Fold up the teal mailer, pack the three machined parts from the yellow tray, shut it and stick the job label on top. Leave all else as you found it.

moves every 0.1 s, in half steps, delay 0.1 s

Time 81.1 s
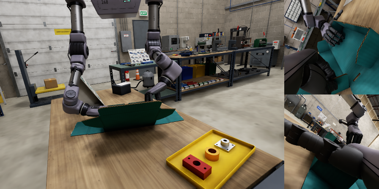C517 R453594439547588502588453505059t623511537i524586625m505586624r486586621l464586609e410500484 L509575428499591459599507513000t514461624i521449624m505449626r489448622l472451609e517502520

Rm500495503 L500516522480500496500t506469485i499513494m500514492
L500518522481500498500
Rm500494503 L502518521481500498500
Rm500494502 L501518520480498496500
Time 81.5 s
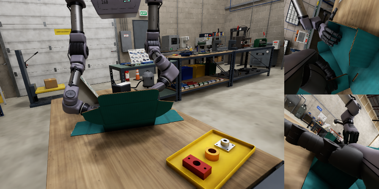C517 R453594439547588502588452505059t623511537i524586625m505586626r486586621l464586609e410500484 L509576430501584446599507512000t514461624i521449624m505449626r489448622l472451609e517501527

L501520520478498496500
Rm500494500 L501520520479500497500
Rm500495499 L503520519481500498500
Rm500495498 L502522517486500498500
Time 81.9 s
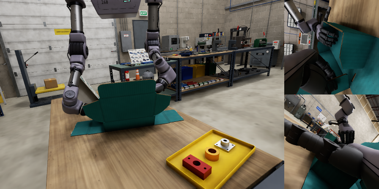C517 R453594440548588502587452505059t623511537i524586625m505586626r486586621l464586609e410500483 L508577433503575433599506511000t514461624i521449624m505449626r489448622l472451609e517500534

L501528520
L500532522t506468483i499514493m500511494r500505498
Rl500499501 L499536525
Rm500495500l501497501 L498538528
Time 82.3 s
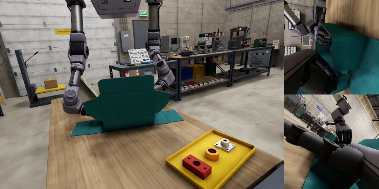C517 R453594440547588502588453505059t623511537i524586625m505586624r486586621l464586609e410500485 L508579435504569428599505511000t510461623i521449624m505448626r489448622l472451609e519499536

Rm500495501 L498538528
Ri500499500m500495502l500499500 L499534530504500500500
Rl500502500 L499530530
L499528530t512468484l500504499
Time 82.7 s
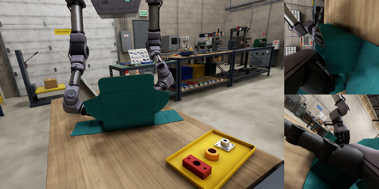C517 R453594440547588501588453505059t623511537i524586625m505586625r486586621l464583610e410501485 L508582437504568427599506511000t507461623i521450624m505449626r489448622l471448610e519499536

hold
Rm500499499l499503499
Rm500498499l499505498
Rm500497498
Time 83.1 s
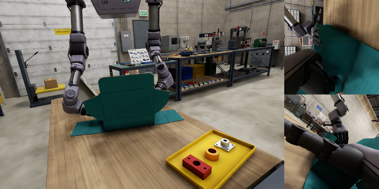C517 R453594440547588501588453505059t623511537i524585625m505587625r486586621l464586610e410500485 L507583437504568427599505511000t507461623i521450624m505449625r489448622l471448610e519499536

R505514506498498501500l499505498
R504514500486498498500i500501500m500496499l500501499
R505514497478498496500m500496501l501496501
R505512497478500496500m500500502l501493502
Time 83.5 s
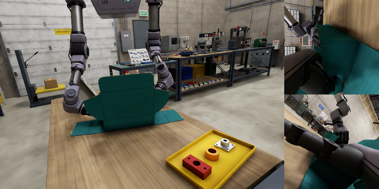C517 R453594438547588494588453510058t623511537i524586625m505583624r486586621l463591608e410501487 L507583437504569427599505511000t507461623i521450624m505449625r489448622l471449610e519499536

R505510502481500494500i500499500m500502501l501495502
R504508504486498494500l500498501
R507506505490498494500m500502500
R511502504l500501500
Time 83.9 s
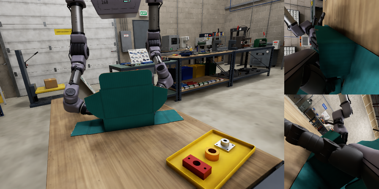C517 R454593436549586484587453516058t623511537i524585625m505585625r486586621l464585610e409501489 L507584439504569428599505511000t507461623i521450624m505449625r489448622l471448610e519499536

R513498500498502496500
R515496495500504496500 L501508511
R512496492503504496500
R505500493506502499500
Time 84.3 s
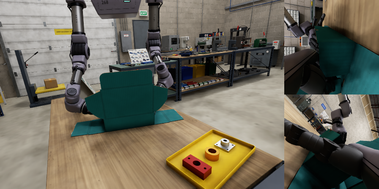C517 R456592435550585482586452514059t623511537i524585625m505585625r486586621l464586610e410501489 L508584439504569428599505511000t508461623i521450624m505449625r489448622l471449610e519499537

R502508499512500501500
R501512502517500503500
R500512504517500503500
R499514507517500503500
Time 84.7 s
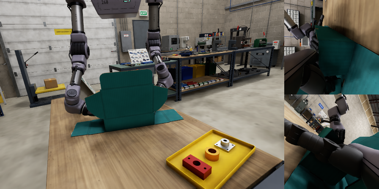C517 R457593434549587490587452509059t623511537i524585625m505585625r486586621l464586610e411500484 L507584439504569428599505511000t508461623i521450624m505449625r489448622l471449610e519499537

R499516507516500501500
R501520506516498501500 Lt510467484
R504520507518498500500
R506520508518498500500
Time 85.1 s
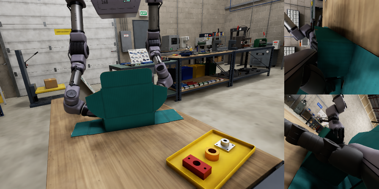C517 R455594435547588496588453504060t623511537i524585625m505586625r486586621l464586610e412500482 L507584440504569428599505511000t508461623i521449624m505449625r489449622l471449610e519499537

R508502507499500498500m500497500 L505500506500500500500
Ri500498500m500495500 L503500505
hold
Rm500499500
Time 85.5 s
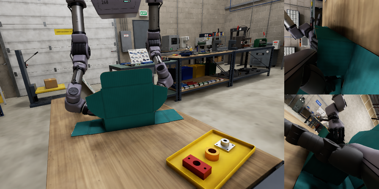C517 R456593436545589496589455503058t623511537i524585625m505585625r486586621l464586610e411501487 L507584440504569428599505510000t508461623i521449624m505449625r489449622l471449610e519499537

Rm500501500
R500506504501498497500i500501500m500502500 L501502502t506478491i499509496m500507497r500503499l501503499
R502508504501494497500 L501500502500498500500t501495498i500502499m500502499r500501500l500501500
R504510503501492497500m500501500 L501500502501496502500t500501500i500499500m500499500r500499500l500499500
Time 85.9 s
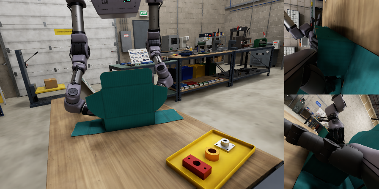C517 R455593436546589497589454504059t623511537i524585625m505586625r486586621l464586610e411500485 L507584440505569428599505511000t508462623i521449624m505449626r489448622l471448610e519499537

R505510502501494497500 L501496502
R507512501503496496500 L504492503504498503500i500499500m500499500r500499500
R507514501505496497500 L504490503t501500500i500499500m500499500r500499500l500498500
R508516503510498497500m500499500 L503488501504498503500t500502500i500496500m500496500r500496500l500500499
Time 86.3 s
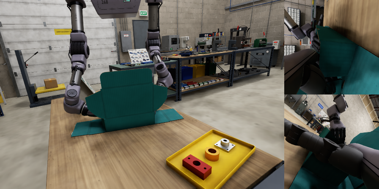C517 R455594435546589496589454507060t623511537i524586625m505587625r486586621l464586610e412500482 L507583440505571429599506513002t508464624i521448624m505447626r489447622l471447611e519498538

R509518504514498497500i500499500 L505488502505498502500t503507500i501492501m500490500r499490500l498492499
R510518506515496499500i500498500m500497500e510476421 L506484504506500504500t505510500i501488501m500488499l497484500
R510516506512496501500i500495501m500493500 L507476510509500504500t505511501i501486501m500488500r499489499l496482500
R506502504500500500500i499492501m500489501 L506500504500500500500t504510501i501487501m500488500r499492499l498489500
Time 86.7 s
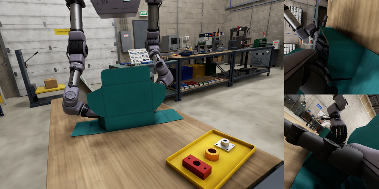C517 R454594435546589500589454503064t623511537i524590625m505592625r486586621l464586610e412498478 L507579441503574433599509514022t512473624i522436625m505435625r488437622l468433610e518497540

R509500504499498498500i499487500m500489500 Li501492500r499491500l499493499
R509506504i499486499 Lr499493500
Ri500502499 Lt501501500
Ri500505499 Li500499500
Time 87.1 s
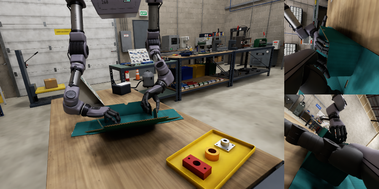C517 R456594435548588499588452504057t623511537i524583626m505583624r486586621l464586610e411499480 L508580441503573432599508513036t514479625i523428625m505427625r487428622l466427609e518498539

Ri501507499
Ri501506500
Ri500500501
R501506506i500497501e501504511 L501500502
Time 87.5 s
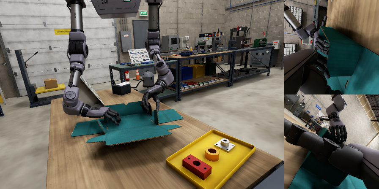C517 R455594435548588500588452504061t623511537i524590625m505584624r486586621l464586610e411499478 L508580441503573432599508513037t515479625i523428625m505427625r487427621l466426609e518498539

Re500518527 Le497508508
Re499526534 Le496516509
Ri500499500e498526532 Le496516509
L501502502
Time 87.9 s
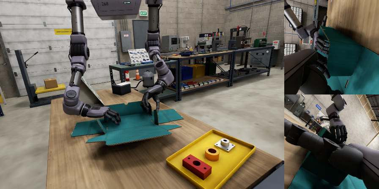C517 R455594435548588500588453504059t623511537i524586626m505584624r486586621l464586610e411502483 L508580441503573432599508513037t515479625i523427625m505427625r487427621l466426609e518500540

hold
hold
hold
L500500504503500501500t500499500m500501500l500501500
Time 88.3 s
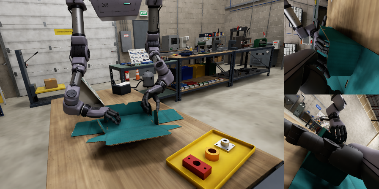C517 R455594435548588500588452504059t623511537i524586626m505584624r486586621l464586610e411504485 L508580441503573432599508513037t515479625i523427625m505427625r487427621l466426609e518501541

L498500510515500504500t500495500i500503500m500504500r500503500l501504500
L497498517528500506500t500494500i500504500m500505500r500504500l501505500
L498498519533502508500i500504500m500505500r500504500l501505500
R498508505499500503500 L501498520535502507500t500495500i500504500m500505500r500504500l501505500
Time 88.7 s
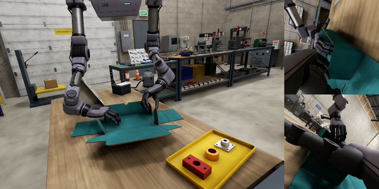C517 R455594435548588500588452504059t623511537i524586626m505584624r486586621l464586610e411504485 L507580443500582442598510514029t515475625i523430625m505431625r487430621l467430609e517501540

L502498521535500507500t500495500i500504500m500505500r500504500l501505500
L499498521535500507500i500504500m500505500r500504500l501505500
L498498519536502509500t500496500i500504500m500505500r500504500l501505500
L497500517533502508500t500496500i500504500m500505500r500504500l501505500
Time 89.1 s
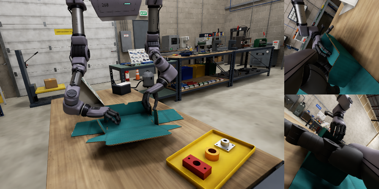C517 R455594435547588499588453504059t623511537i524586626m505585625r486586621l464586610e411504485 L507580449494594466598512516018t515469625i522435625m505437626r488434621l468436609e517502537

L499500512521502505500t500495500i500504500m500506500r500504500l501505500
Lt500495500i500505500m500506500r500504500l501505500
Lt500495500i500505500m500506500r500504500l501505500
Lt500495500i500505500m500506500r500504500l501505500
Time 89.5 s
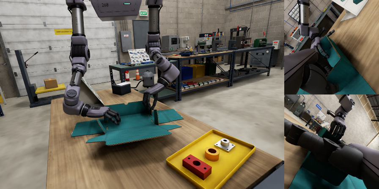C517 R455594435547588499588453504059t623511537i524586626m505585625r486586621l464586610e411504485 L506580451491597478598513517007t515464625i522440625m505444626r488439621l470442609e518503534

Lt500495500i500505500m500505500r500504500l501505500
Lt500495500i500505500r500504500
Lt500500499i500505500m500501499r500505500
Lt501491497i500503499m500504498r501506500l501503500
